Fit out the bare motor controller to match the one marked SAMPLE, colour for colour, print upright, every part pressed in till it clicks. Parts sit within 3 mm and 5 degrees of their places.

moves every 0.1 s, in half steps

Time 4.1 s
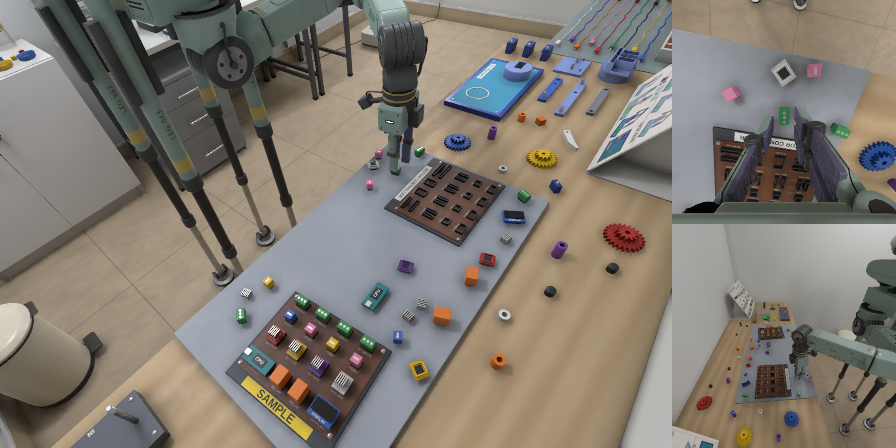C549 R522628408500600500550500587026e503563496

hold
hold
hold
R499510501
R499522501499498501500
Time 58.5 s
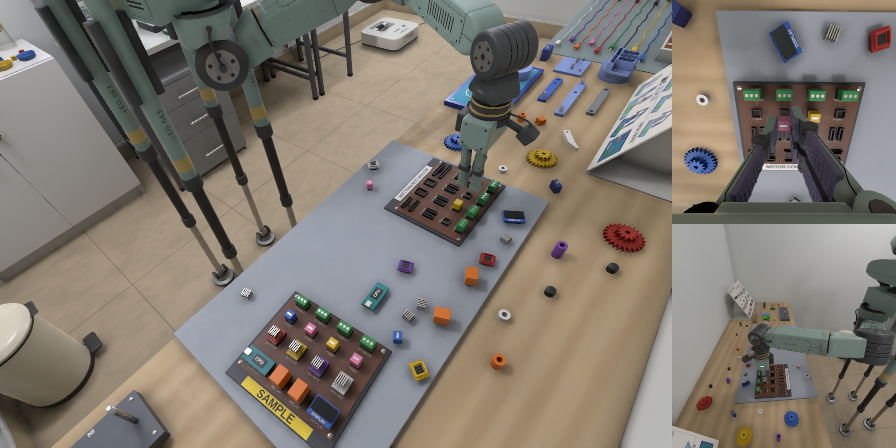C549 R557624385500600500436500423014e514552464

R496518501
R497520500
R500516500
R500516500
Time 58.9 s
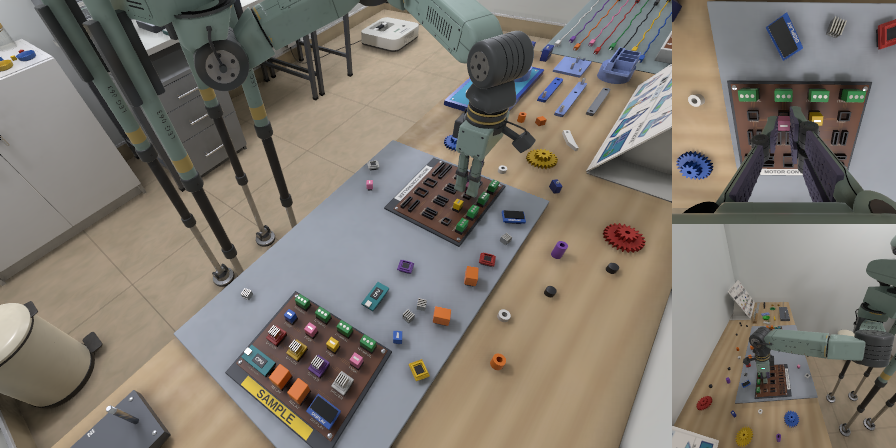C549 R556628385500600500436500423014e515554464

R500516500
R499516501
R499520501501500501500
R499524501
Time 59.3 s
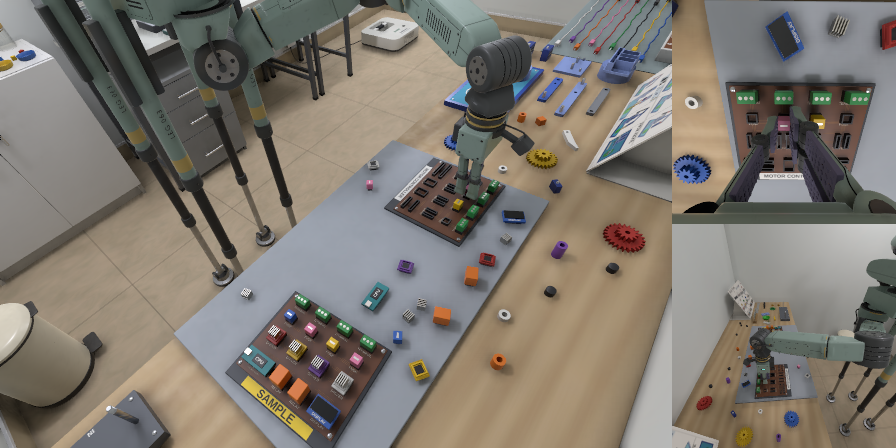C549 R556629385501600499436500423014e515554464

R499528501
hold
hold
R499512501
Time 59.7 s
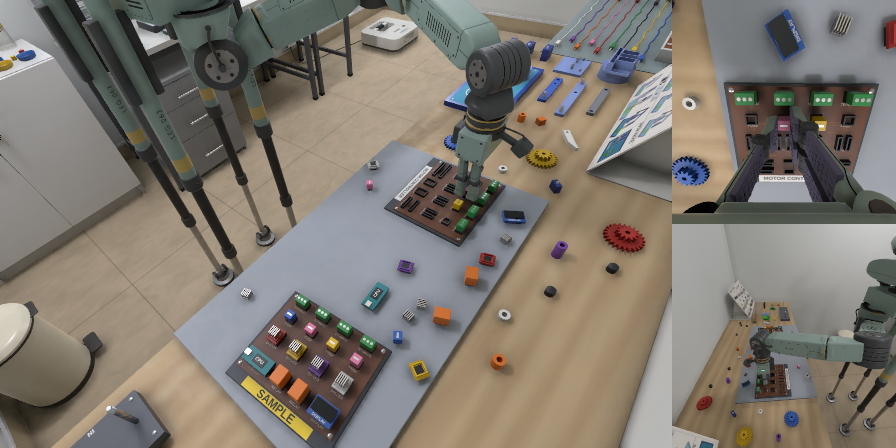C549 R556631385501600500436500423014e515555464

R499502501
R499500501
hold
hold
R499500501500500500510
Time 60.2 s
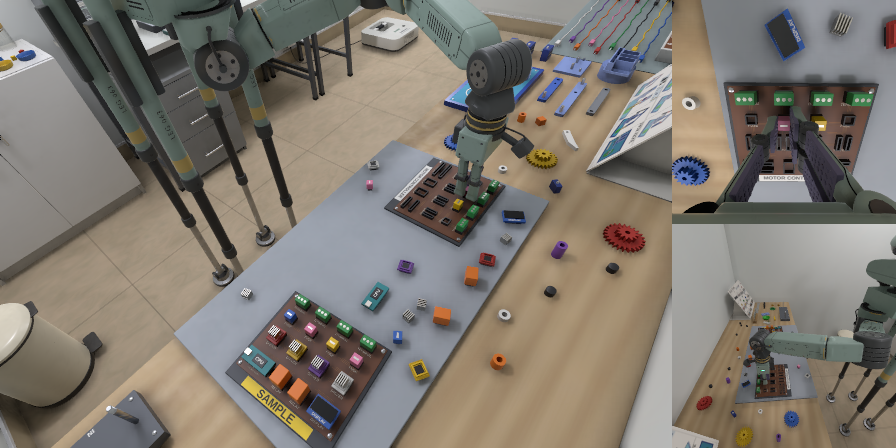C549 R556630385500600500436500423014e515555464

R499500501500500500506
hold
hold
R500496500
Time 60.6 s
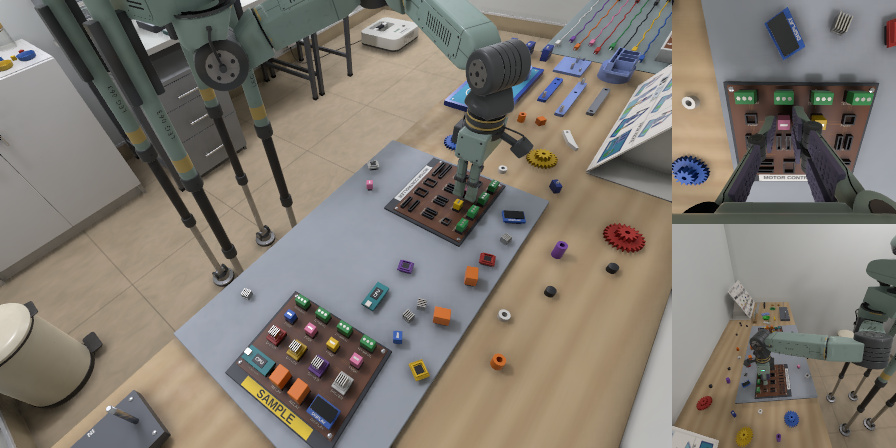C549 R556630385500600500436500423020e515555464

R500486500
R491476503501498501507
R477468505500492500500
R456470509500484500500
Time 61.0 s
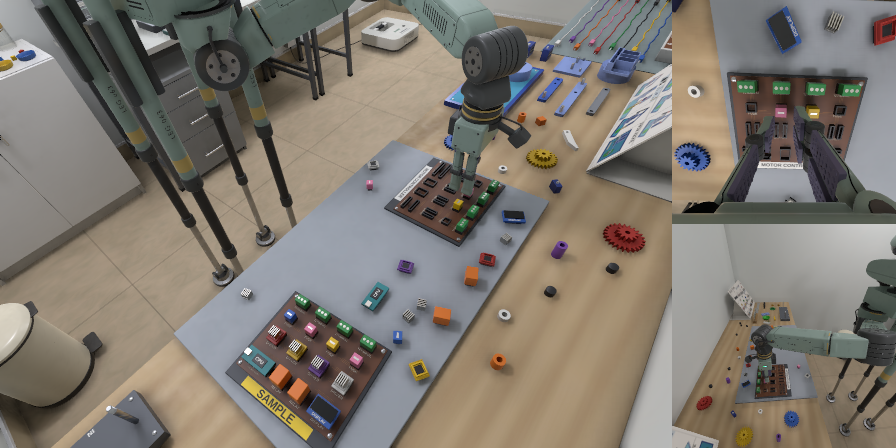C549 R553625386500600500439500421027e514552465

R432478515500476500500e486492541
R416490522500470500500e486504552
R405496525500466503500e487514553
R402498524501464501500e485504545
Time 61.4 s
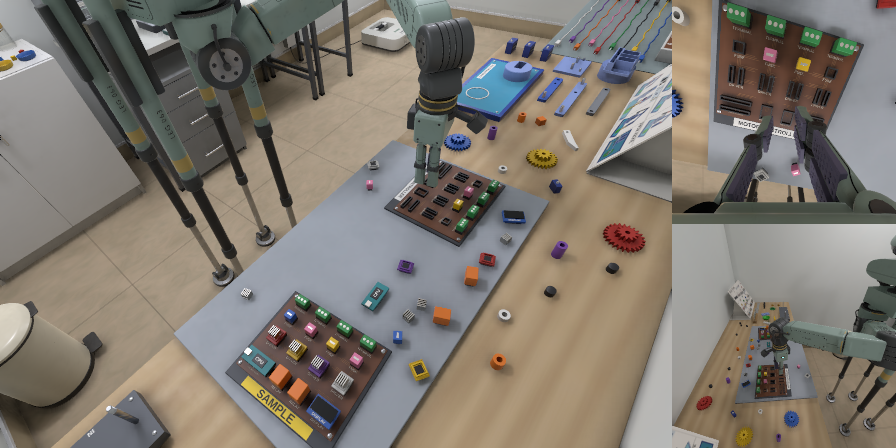C549 R533622390500600500459500409027e510551475

R402500524501464501500e481494541
R403502523500464503500e486510538
R406502523500466503500e488510534
R419508519501470501500e488498525
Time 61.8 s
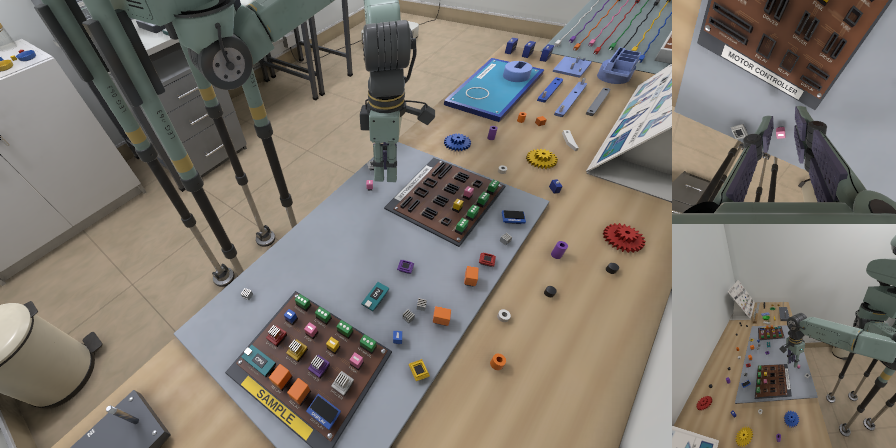C549 R513623395501600500484500401027e507551484

R439516514501478501500
R463520508500488503500
R484520504500494503500
R497512500
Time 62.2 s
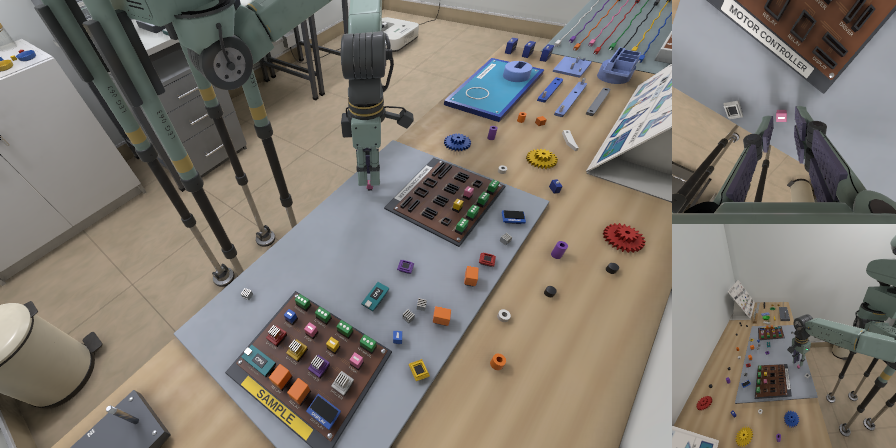C549 R506627397500600500493500400027e505551486

R500504500
hold
hold
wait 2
R500512503500502500500
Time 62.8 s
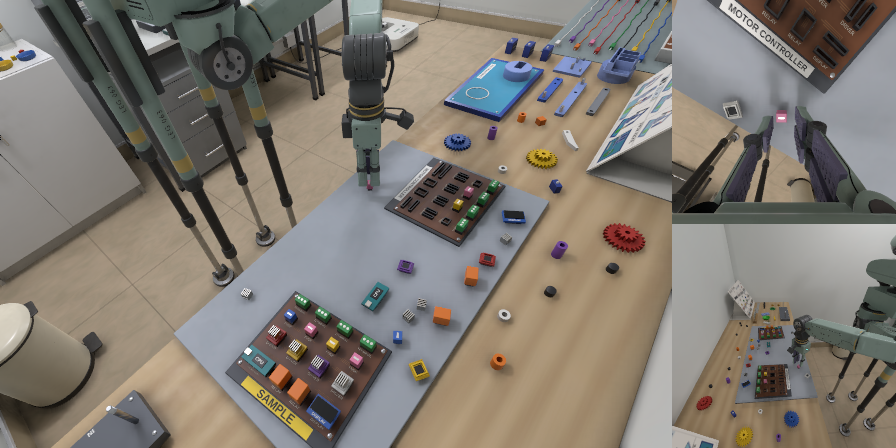C549 R506627397500600500492500400027e506551486

R500522506500504500500
R500524506
R500520503
R500514500
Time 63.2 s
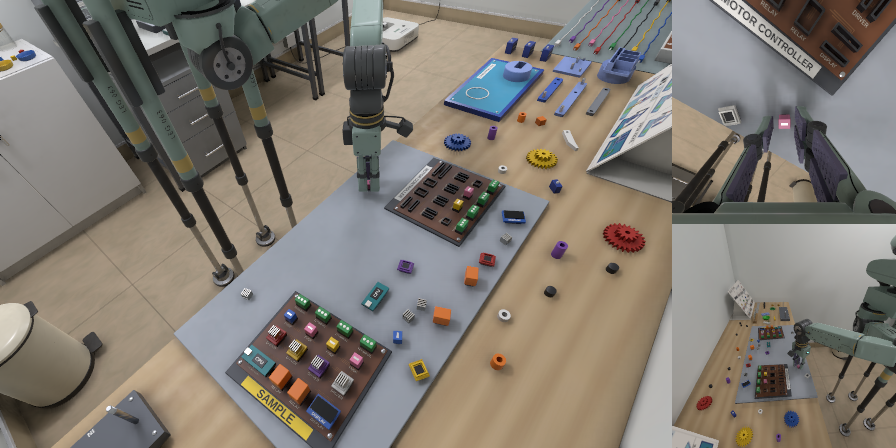C549 R506632398499600500491500400027e506554486

R500506500
R500502500
R500500500500500500480
hold
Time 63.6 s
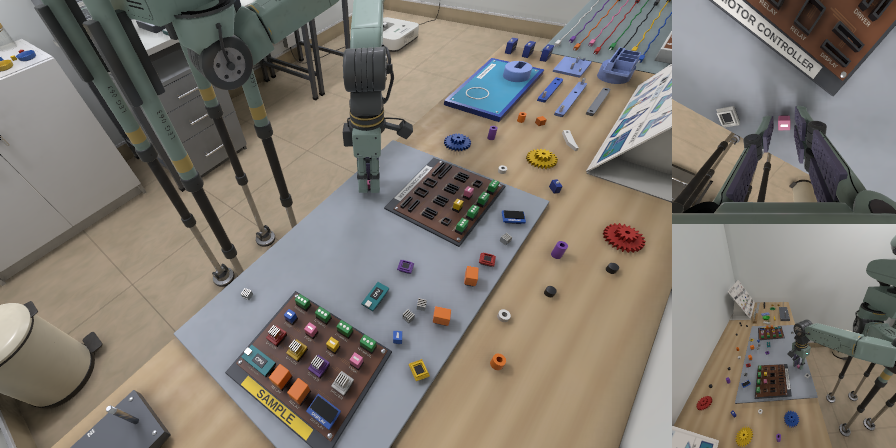C549 R506633398500600500491500400027e506554486

R500500500
hold
hold
hold
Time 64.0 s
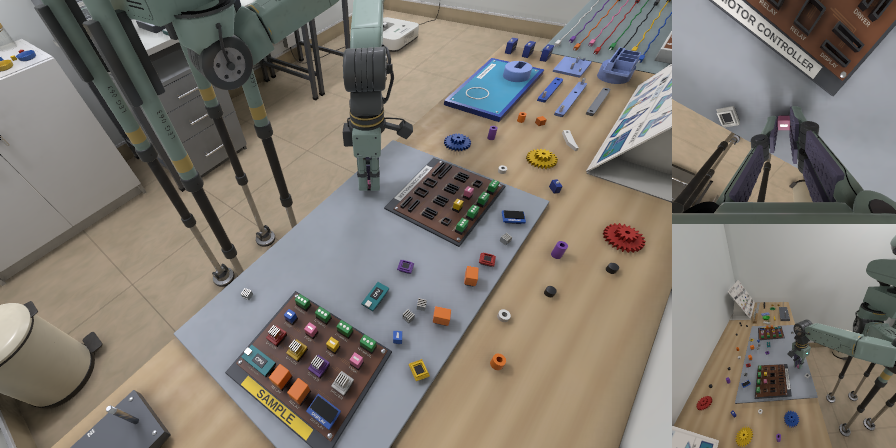C549 R506633398500600500491500400014e506554486

hold
hold
hold
hold
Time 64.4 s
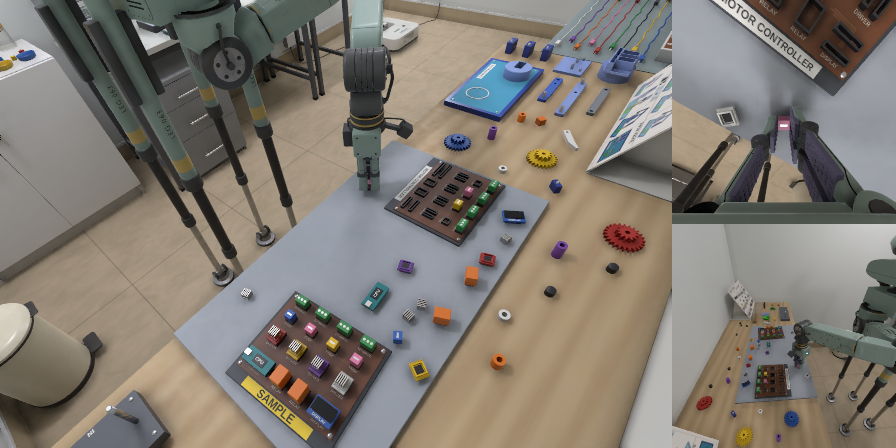C549 R506633398500600500491500400014e506554486

R501488499500502500500
R506474494500504500500
R522462482500510500500
R540454467500518500500
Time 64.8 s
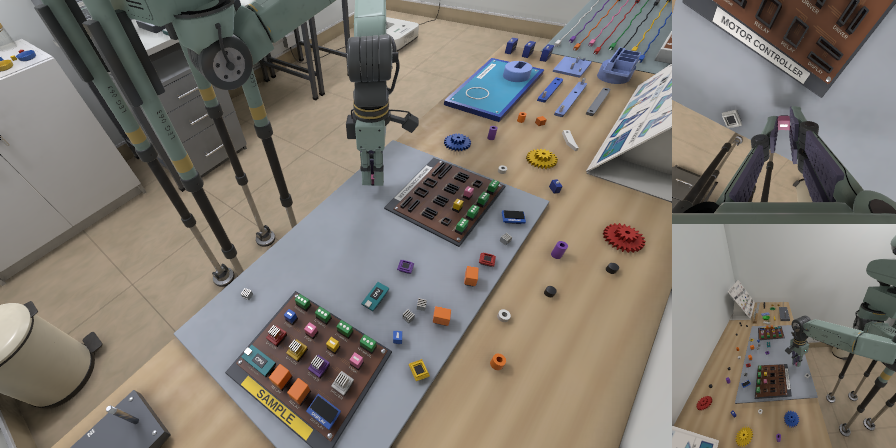C549 R509626395500600500485500401014e506552485

R558458451500528500500
R572468440500536500500
R578482434499538499500
R578494434500538497500
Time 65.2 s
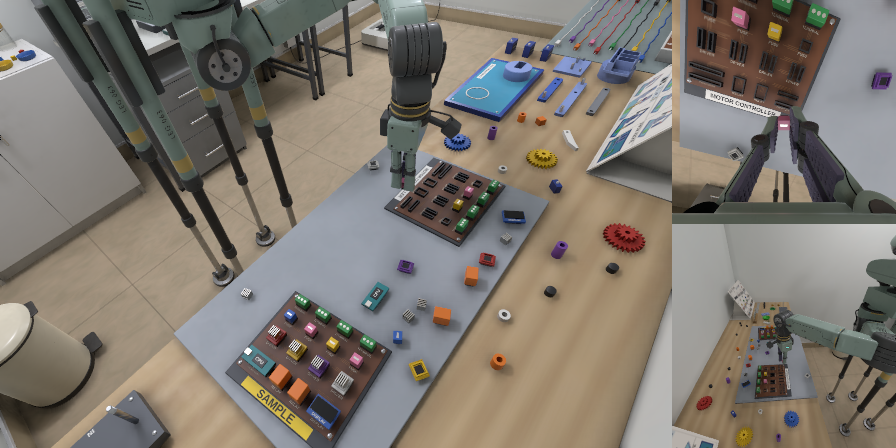C549 R525620382499600500460500408014e512553473

R577500435500538497500
R577504435499536499500
R562510449499530499500
R545516463500522497500
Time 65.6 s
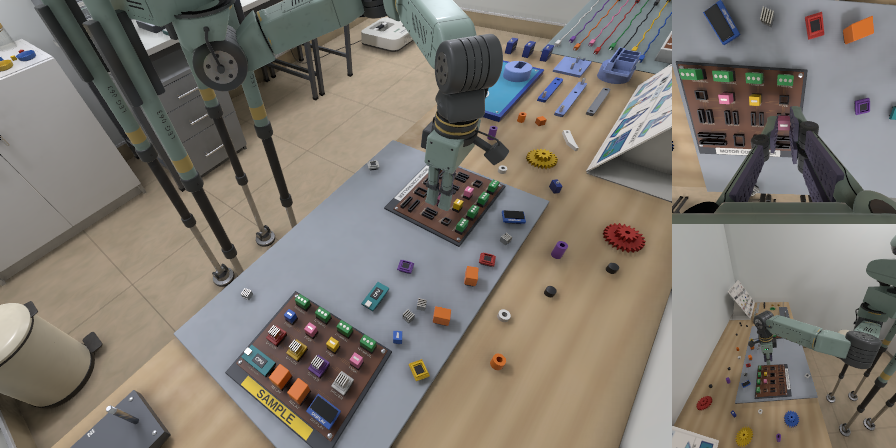C549 R540621370499600501438500421014e517558457

R523518481499512496500
R509516495
R503510500
hold
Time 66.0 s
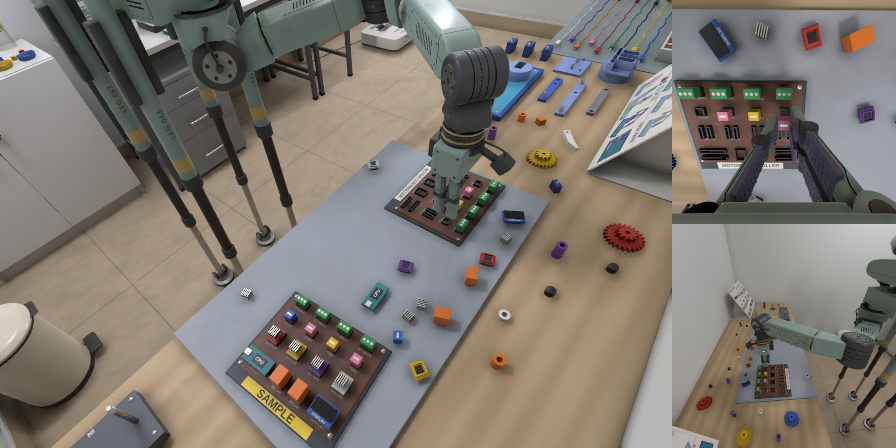C549 R542624368500600500436500424014e518560455

hold
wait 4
R499510501
R499520501
R500520500
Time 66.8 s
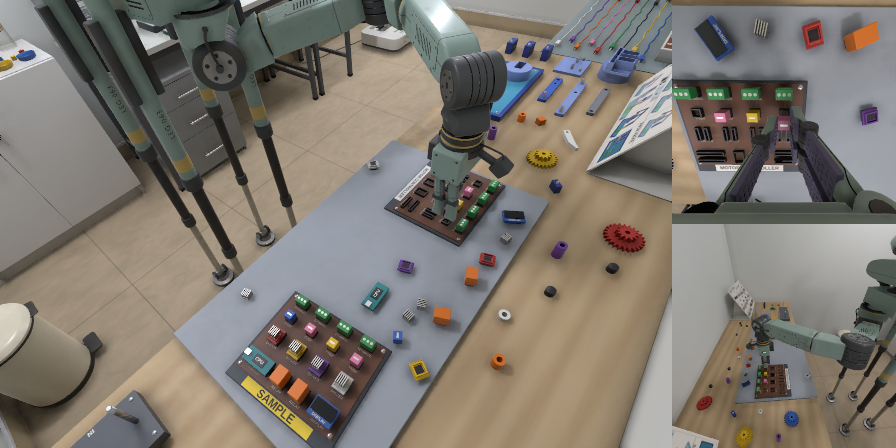C549 R542626368500600500436500423014e518561455

R499516499
R499514499
R500514500
R499518501
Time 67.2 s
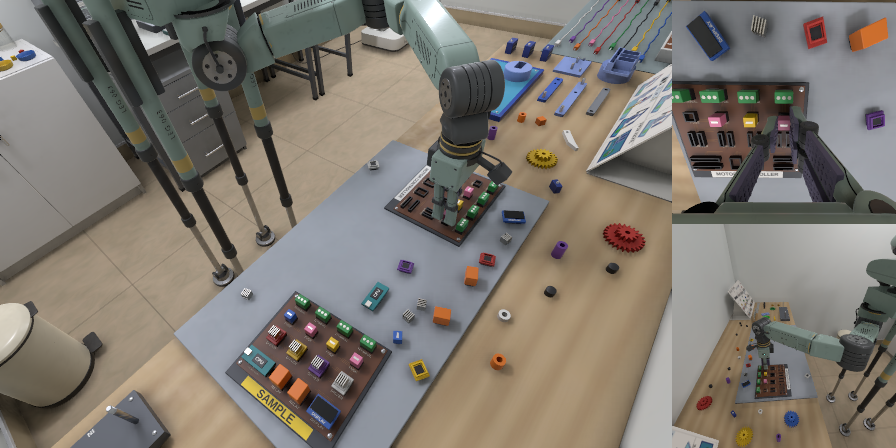C549 R542629368501600500436500423014e518562455

R499520501
R499524501
R499528501
hold
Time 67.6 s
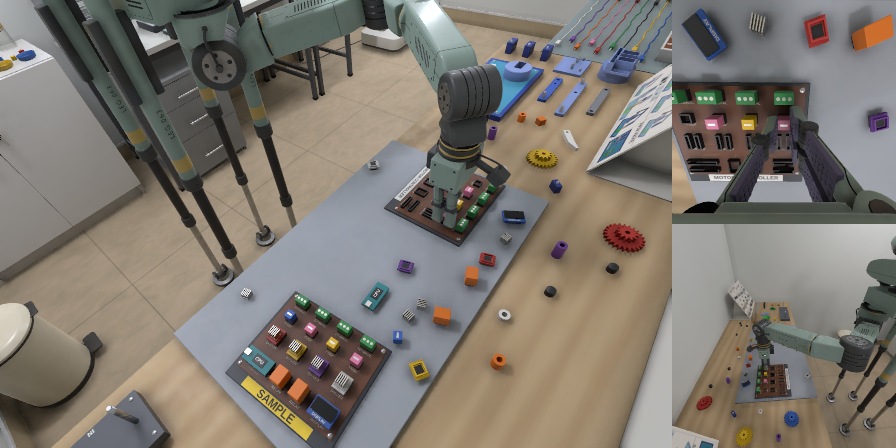C549 R542630368501600499436500423014e518563455

hold
R499512501
R499502501
hold
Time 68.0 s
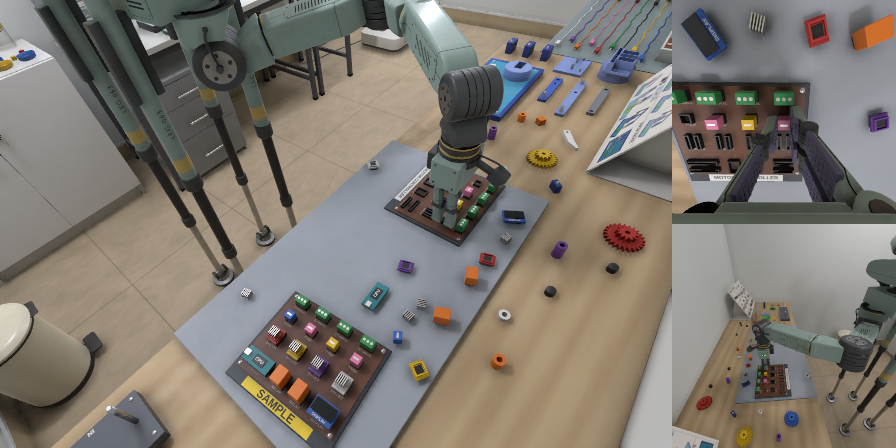C549 R542630368501600500436500423014e518563455

hold
R499500501501500501510
R499500501501500501506
hold
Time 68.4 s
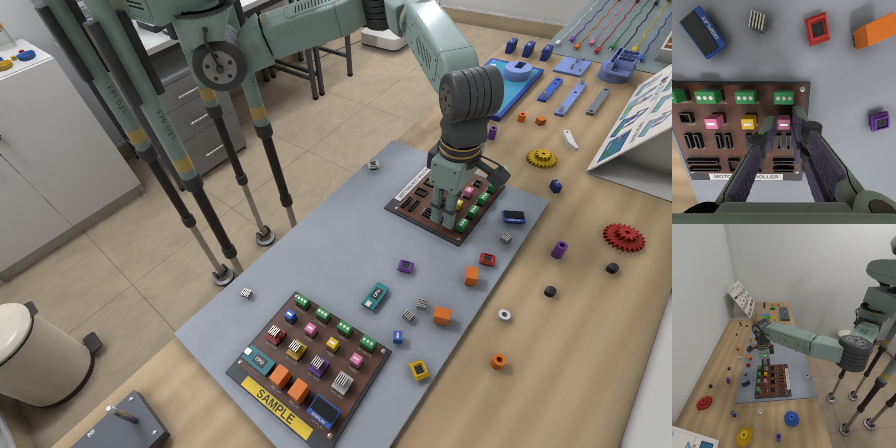C549 R542630368500600500436500423020e518563455

R500500500
hold
R500492500
R500482497500500500514
R507470487500496500500
